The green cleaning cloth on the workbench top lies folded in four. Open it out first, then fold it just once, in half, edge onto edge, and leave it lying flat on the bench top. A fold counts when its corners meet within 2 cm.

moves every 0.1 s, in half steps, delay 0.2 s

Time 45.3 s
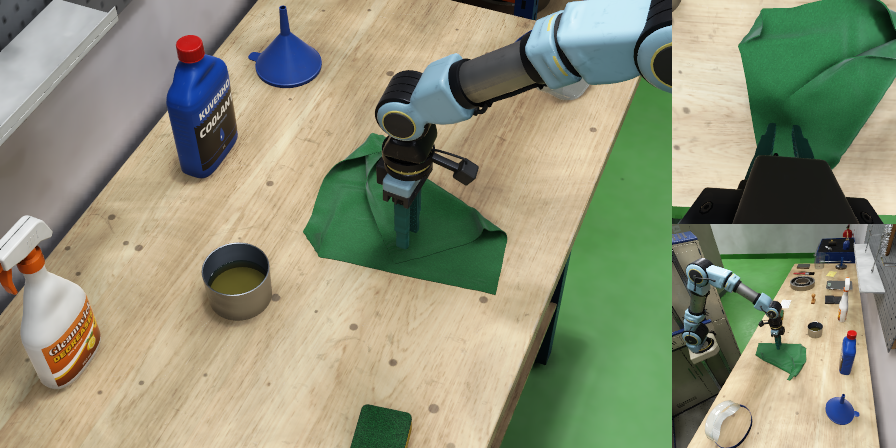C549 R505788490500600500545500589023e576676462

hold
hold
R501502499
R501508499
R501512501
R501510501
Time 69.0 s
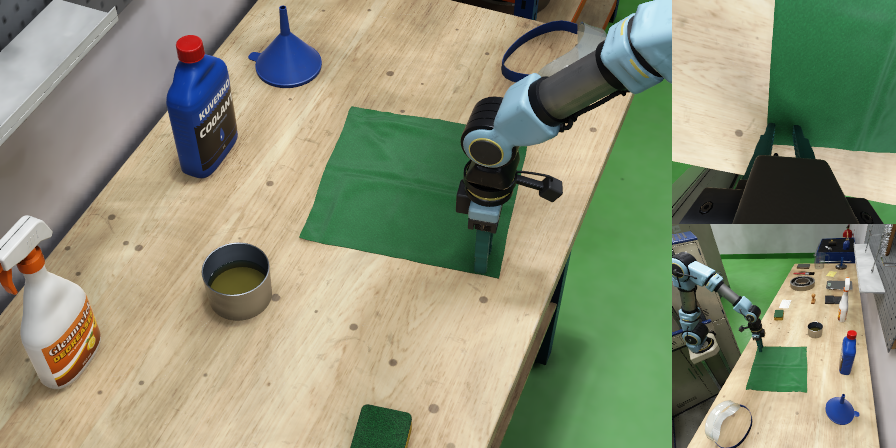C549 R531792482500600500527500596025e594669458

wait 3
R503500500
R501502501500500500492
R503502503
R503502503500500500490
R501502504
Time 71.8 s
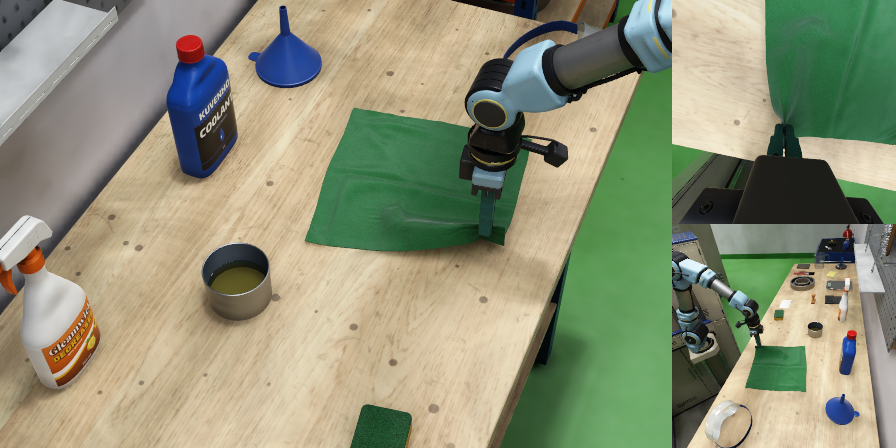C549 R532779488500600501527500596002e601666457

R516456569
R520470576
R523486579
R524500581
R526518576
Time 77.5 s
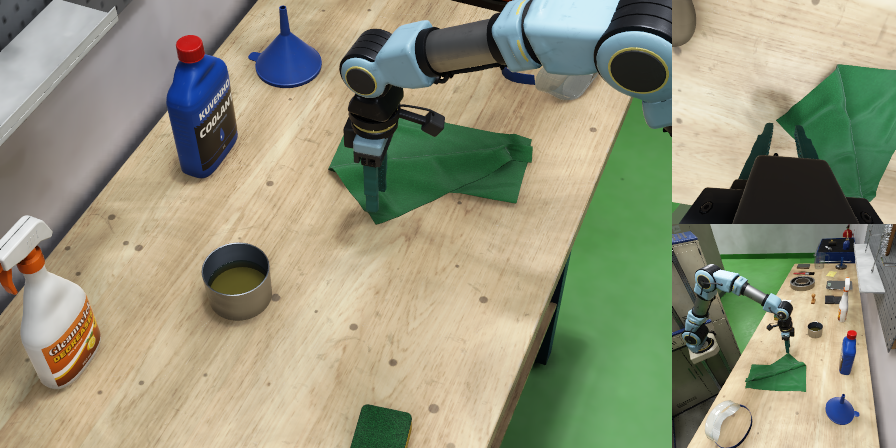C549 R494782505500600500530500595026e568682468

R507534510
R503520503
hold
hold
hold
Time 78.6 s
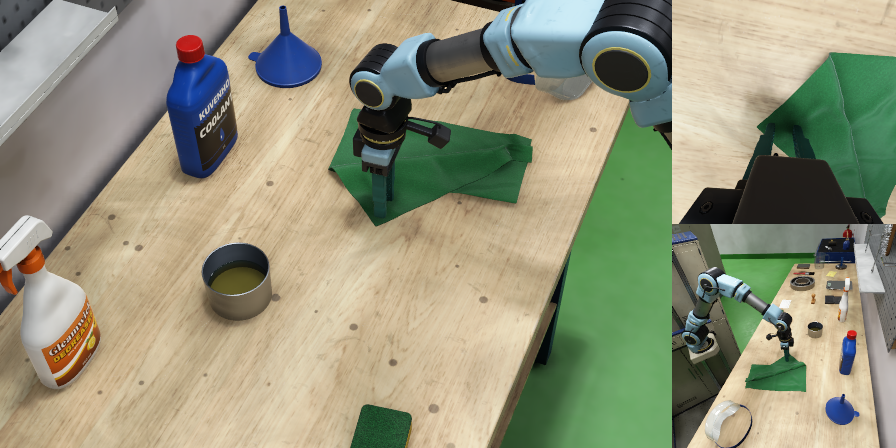C549 R497792510500600500533500594026e565685471

hold
hold
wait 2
R503500500
R503502500500502500490
R501502501500502500490
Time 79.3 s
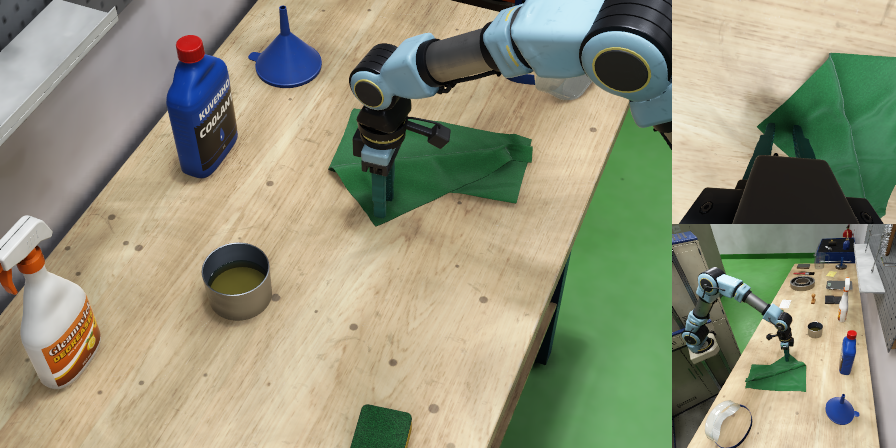C549 R497792510500600500533500594026e565685471

R503502503500500500490
R503502503500500500493
R503502503500500500494
R501502504
R501502504500500500495
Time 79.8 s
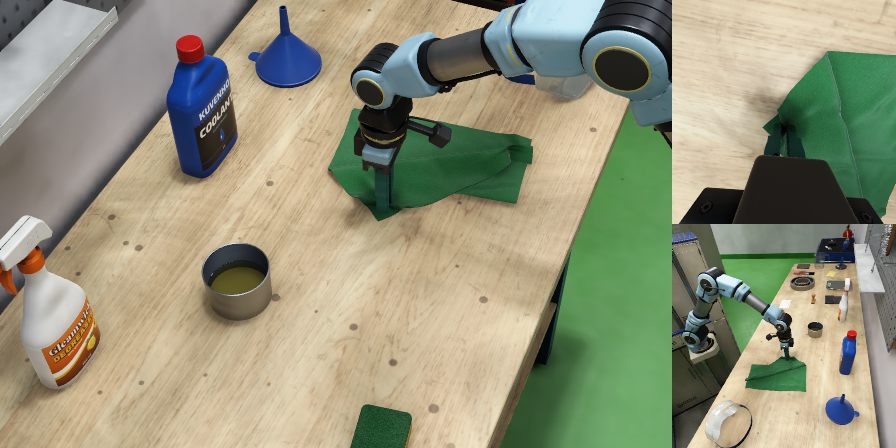C549 R497792510500600500534500594008e566685471

R503502503
R503502503
R503502503
R503502503
R503496503
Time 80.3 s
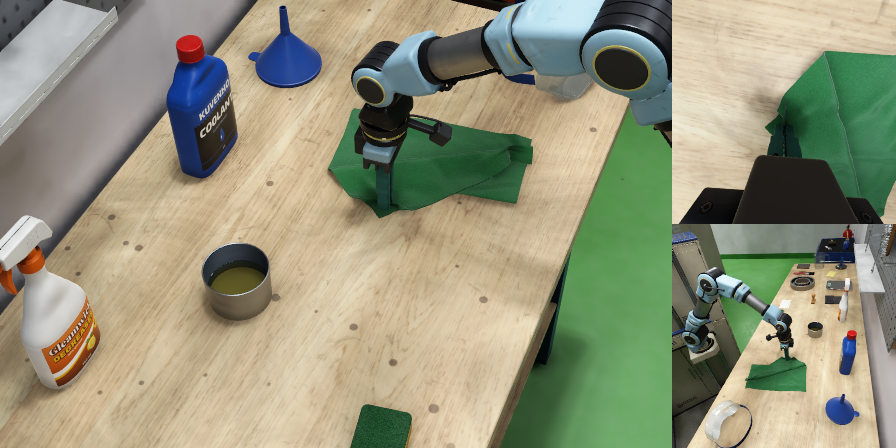C549 R497792511500600500534500594002e566685472

R503490503
R501482504
R503478506
R503484506
hold
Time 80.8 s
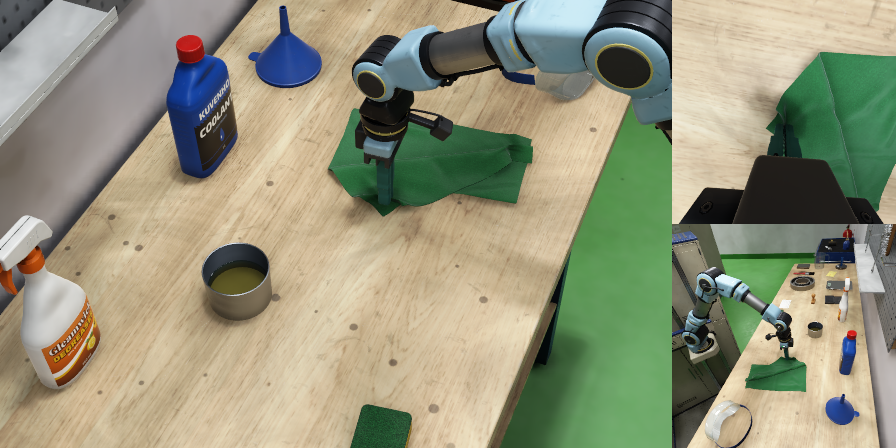C549 R498790512500600500534500594002e566684472

hold
hold
R501474507501496499500
R498448518501490499500
R495436534500478500500
R495438548500468500500
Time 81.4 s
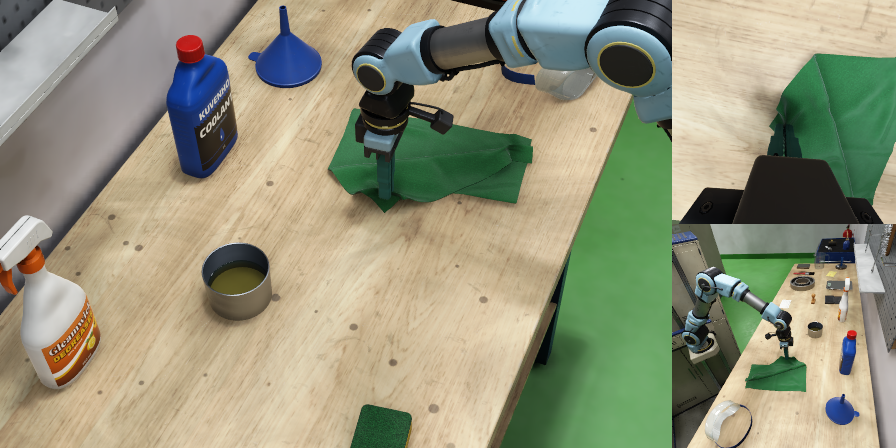C549 R498788513500600500534500594002e567684472

R492448563500460500500
R488464573500454500500
R487484581500450500500
R487498581499450501500
R489516580500452503500
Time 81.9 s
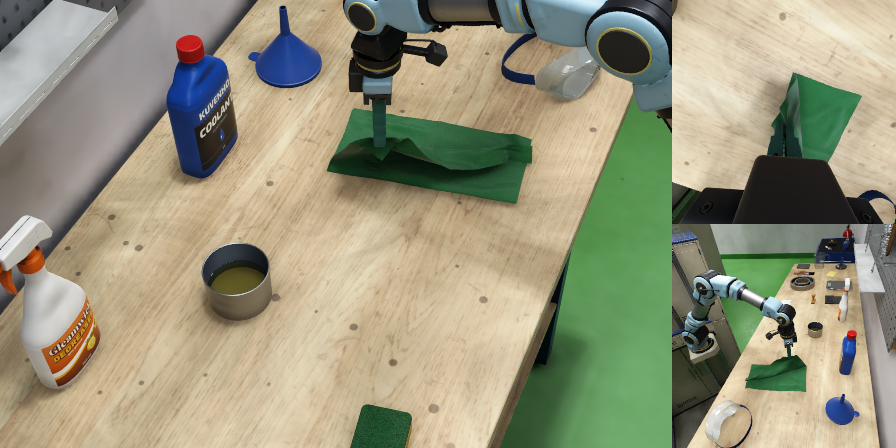C549 R496773525500600501507499600002e568686479

R489532574501454501500
R490544560501462501500
R492548548501470501500
R495548534501480501500
R497544524500490500500
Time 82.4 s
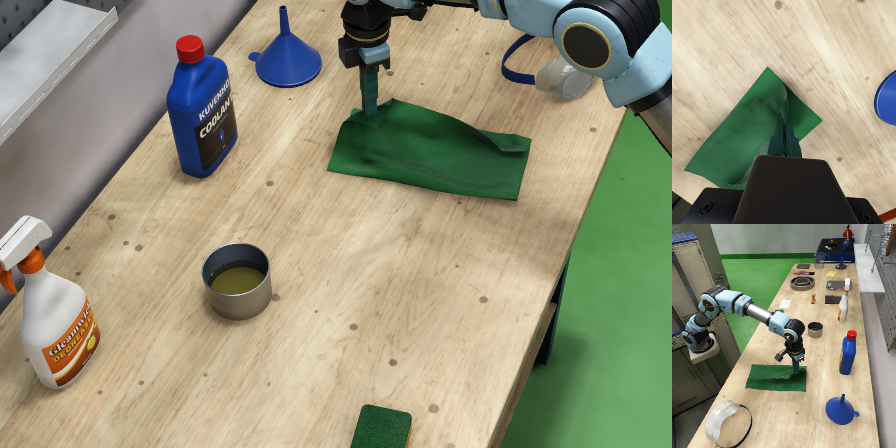C549 R492779548500600500461500592002e563697494

R499536514500496500500
R500530508501498501510
R498514507501500501500
R498504504500500500510
R498496504
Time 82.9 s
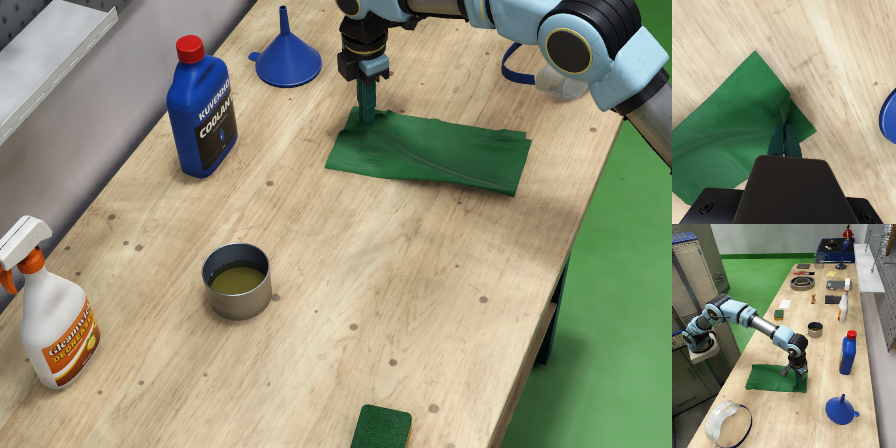C549 R491790554500600500452500588003e560704500

R498492507
R498484507
R498476504500500500514
R499472501
R501474499500500500518
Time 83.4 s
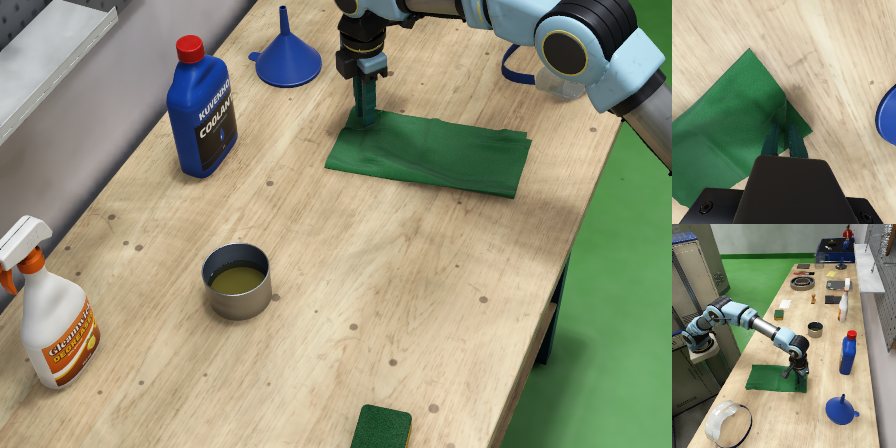C549 R491789556500600500452500588013e559706501

R503480497
R503486495
hold
hold
hold
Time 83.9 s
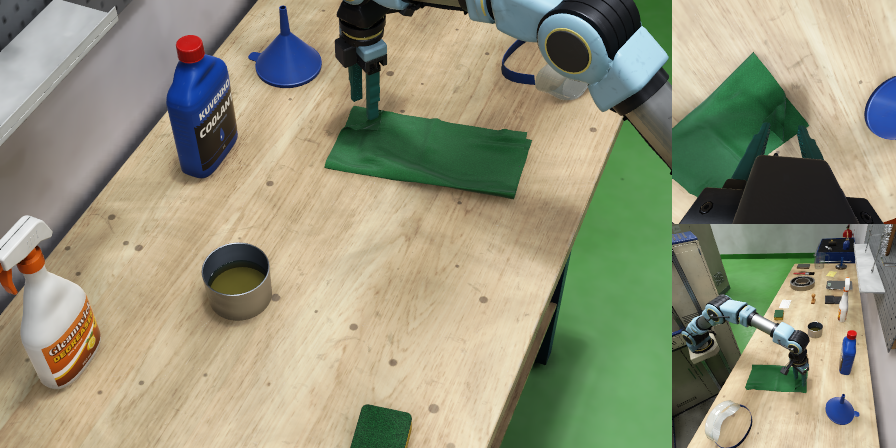C549 R491784556500600500452500588040e560704500

R500504494500496500514
R501512486500492500500
R505520479
R510524481
R509522486
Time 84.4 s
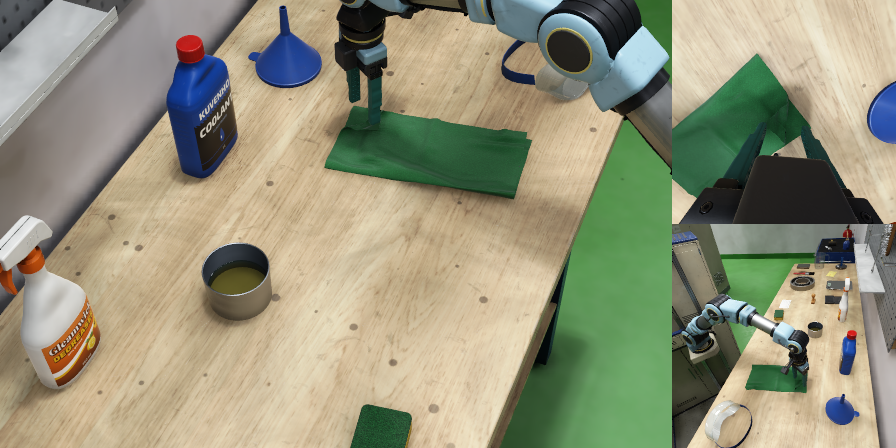C549 R490785554500600500449500586054e560704500

R505518493
R501514499
R501508501
R501504501
hold
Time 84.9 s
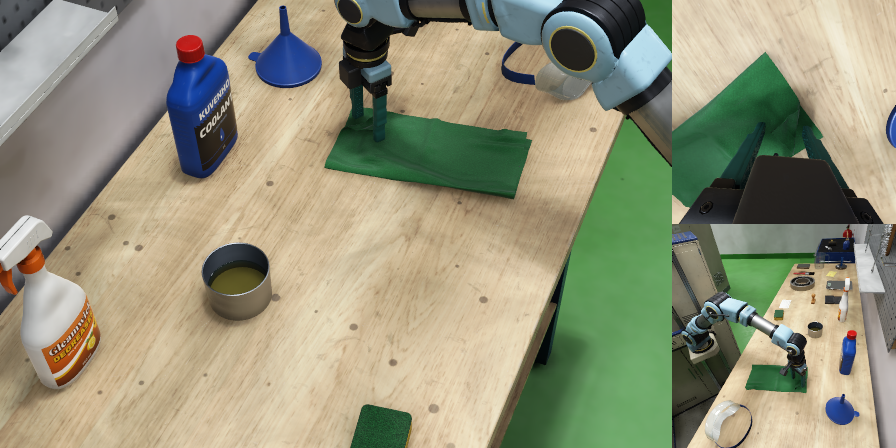C549 R492791551500600500449500586054e561702498

hold
R500498500
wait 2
R498498504499498501500
R495498510
R492498515499498499500
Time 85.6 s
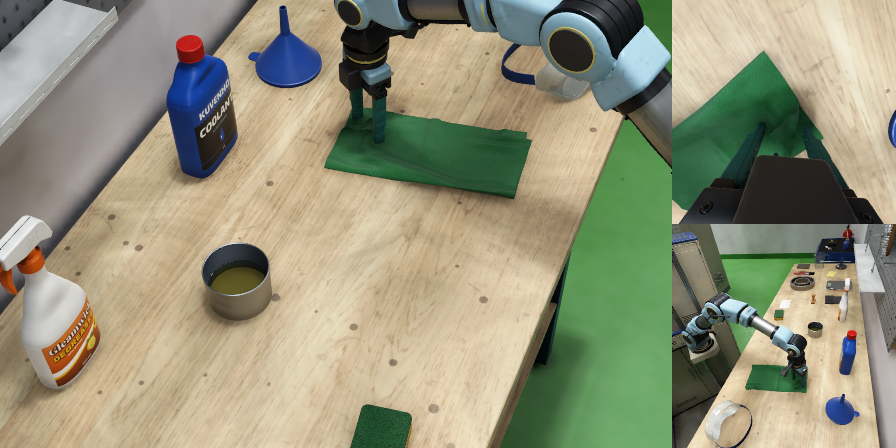C549 R492792552500600500449500586054e561703499

R489498515
R489498518500500500500
R490496519
R490494519
R489490518
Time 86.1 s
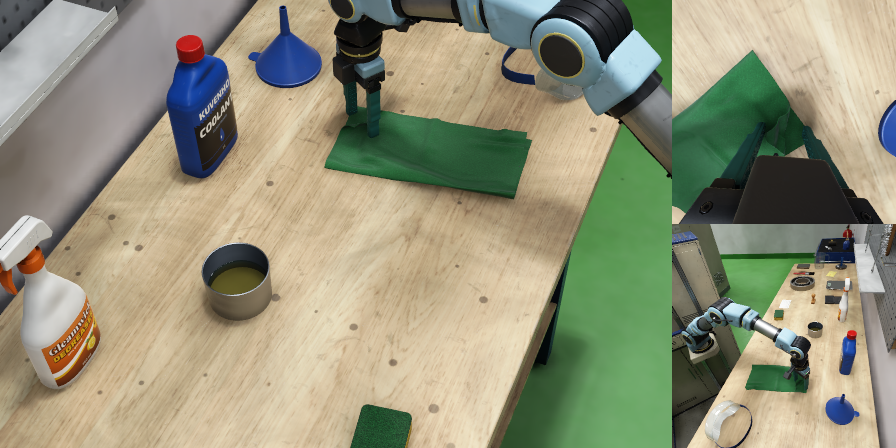C549 R489792555500600499447501585054e558708502

R489490518
R491490516
R491490516
R491492516
R491500516
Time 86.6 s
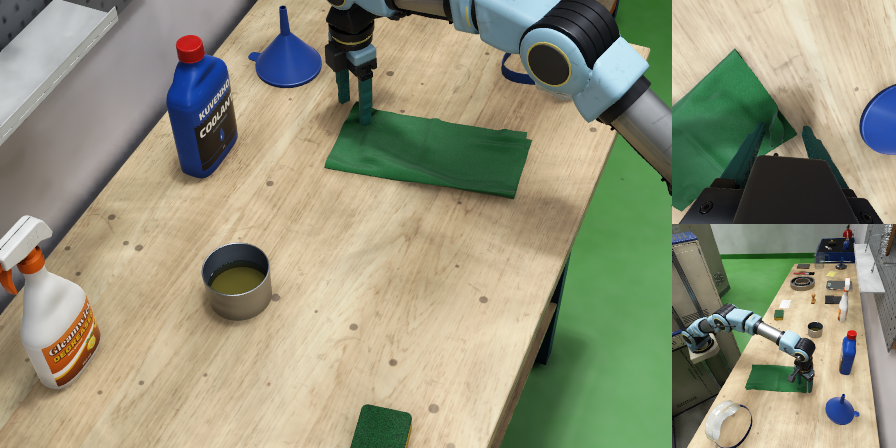C549 R486790560500600499448501585054e556714505

R492504515
R494508511
R497508505
R500510503
R501506501
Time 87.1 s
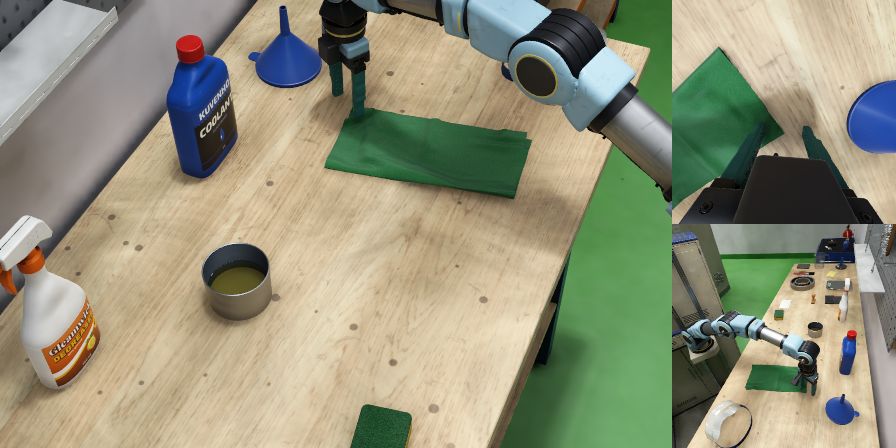C549 R484790565500600499448501585054e553721508

R500502500
hold
hold
hold
hold
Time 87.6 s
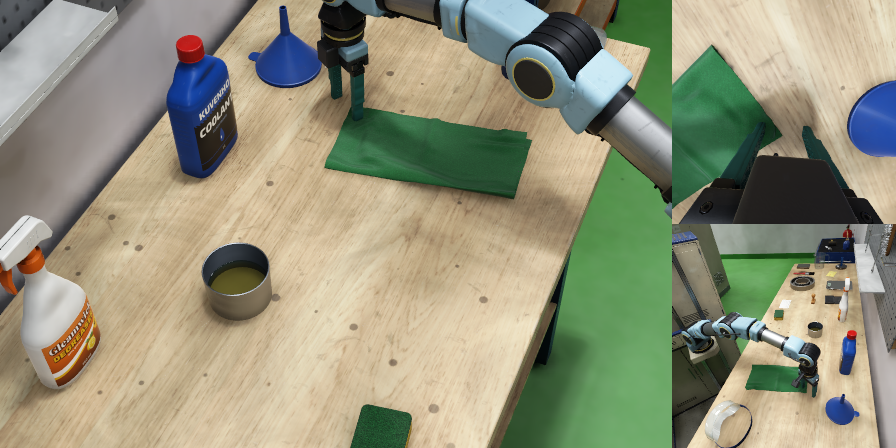C549 R483792565500600499448501585054e553723509

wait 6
R501492499
R501482499
R504470499
R507462499
R511458498
R516460497
R513474499
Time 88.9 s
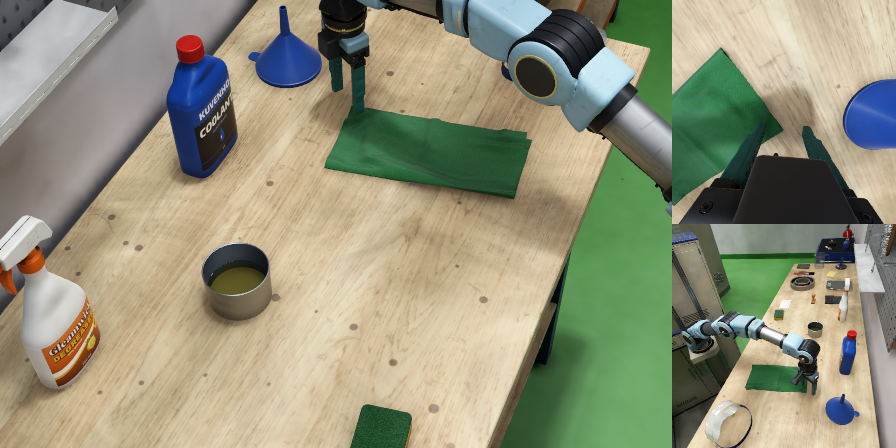C549 R484787565500600500448500585054e554721508

R507488499
hold
R501496499
hold
hold
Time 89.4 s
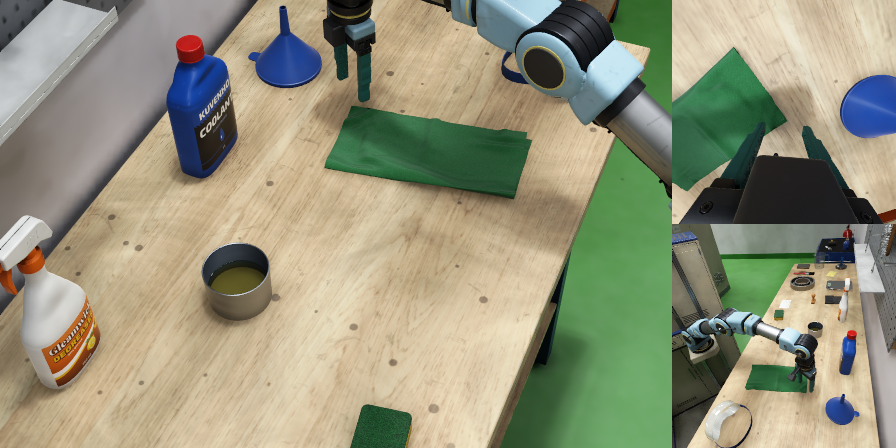C549 R486781565500600499448501585054e555717507

hold
hold
R501498499
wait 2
R519476494501506501500
R539452486503510500500
R562442479503518500500
R579454472500524500503
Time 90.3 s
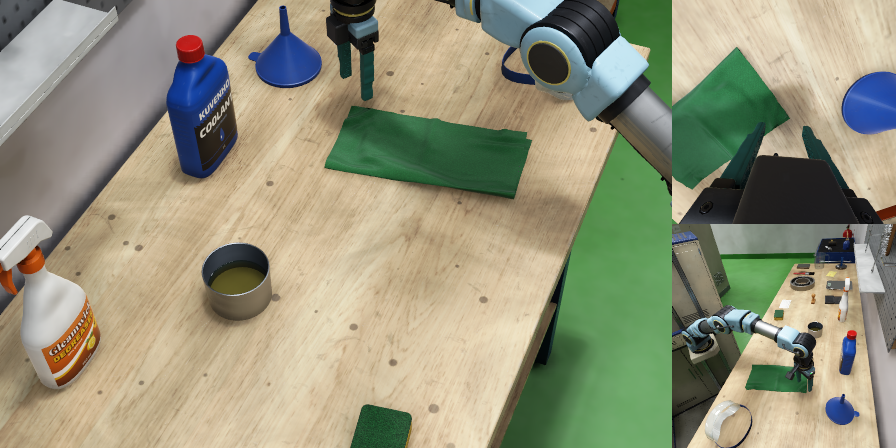C549 R487780564500600500449500586054e557714507

R594460470500530500500
R599466467500536500500
R602472467499540499500
R604478466499540499500
R605484467499542499500
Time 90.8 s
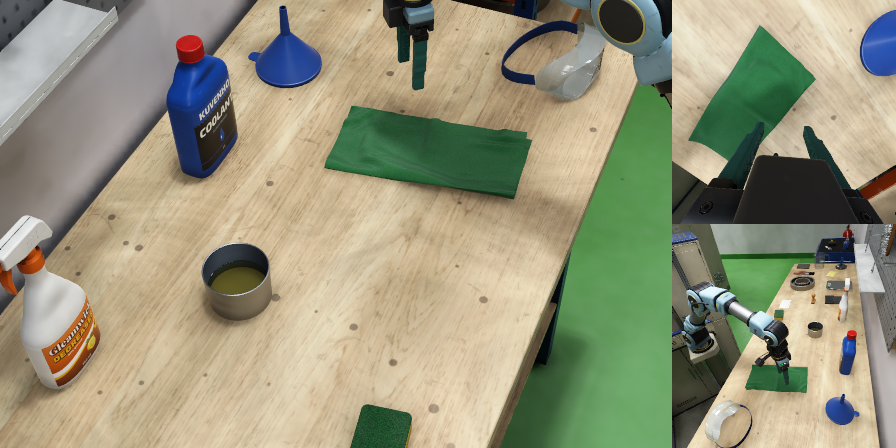C549 R512767556499600501475499597057e574689495

R605488467499540499503
R605492467499538499500
R604494466499536499500
R598500468500530500500
R591506472501524499500
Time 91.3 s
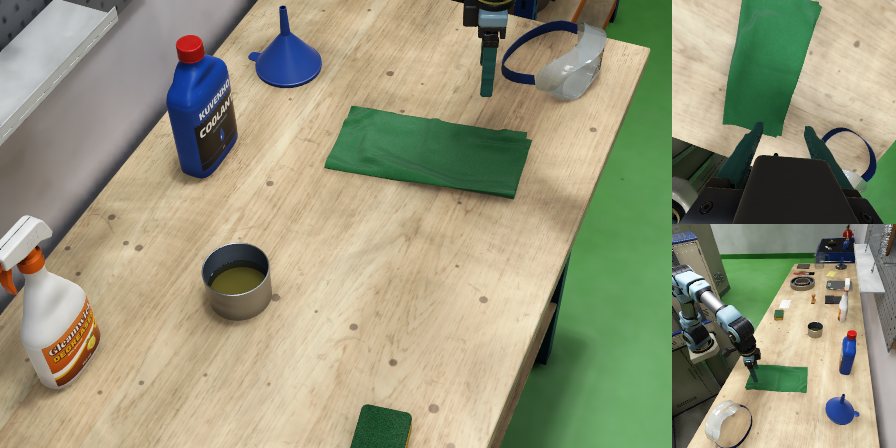C549 R537764548500600501509499600060e592674481

R578512476500516497500
R561516481499508499500
R535512488
R514504495
hold
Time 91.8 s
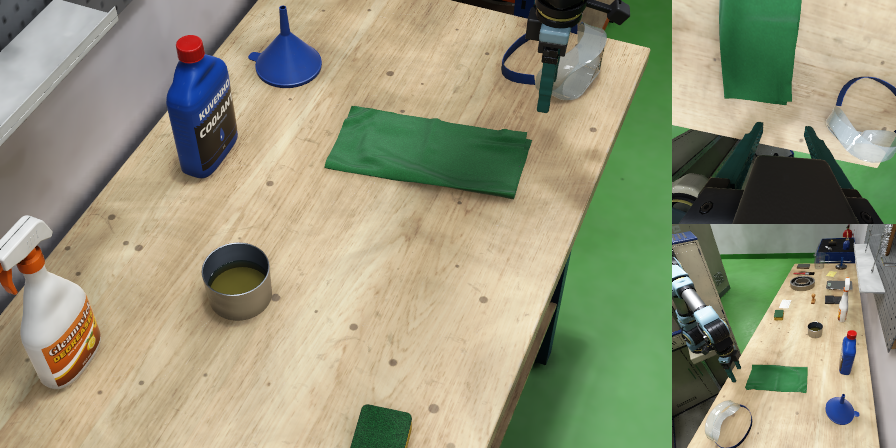C549 R560767541500600501528499596060e605668471

hold
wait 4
R499500501
hold
R500498500
hold
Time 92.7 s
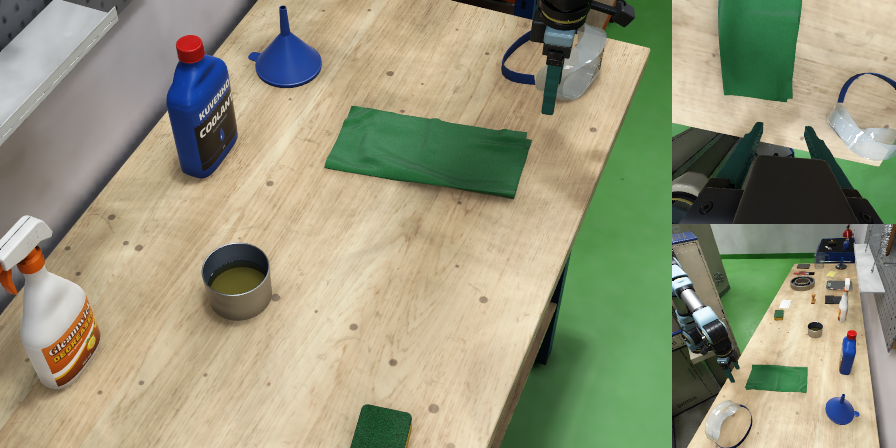C549 R561767541500600501528499596060e605668471

hold
hold
hold
hold
hold
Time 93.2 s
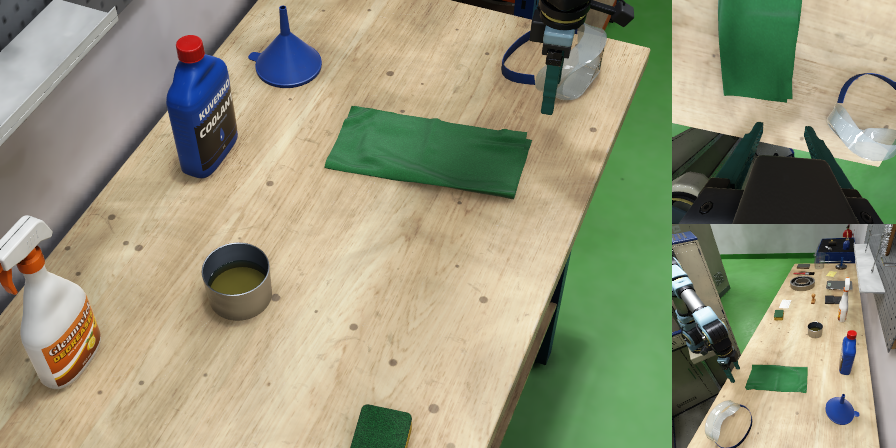C549 R561767541500600501528499596060e605668471

hold
hold
hold
hold
hold
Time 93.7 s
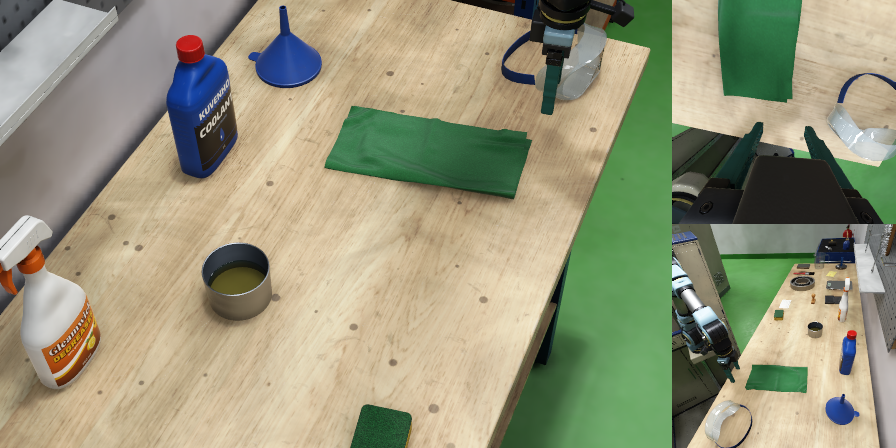C549 R561767541500600501528499596060e605668471

done
